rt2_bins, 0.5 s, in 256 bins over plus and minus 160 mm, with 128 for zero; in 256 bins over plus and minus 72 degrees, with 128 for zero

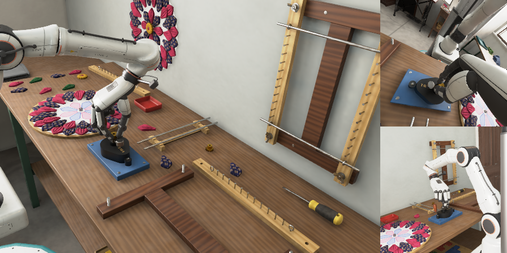R 505 -96 901, 2 1 -100, -97 26 -1, 10, tips 34 48 175, 34 77 176, 7 80 177, -14 61 79, -31 59 72. Base. Camera 39 -1012 1524, 58 64 -50, 76 -64 5

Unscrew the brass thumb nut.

0 130 128 127 128 127 182 255 125 128 128 128 129 129 128 128 128 128 128 128 128 128 128 128 128 128
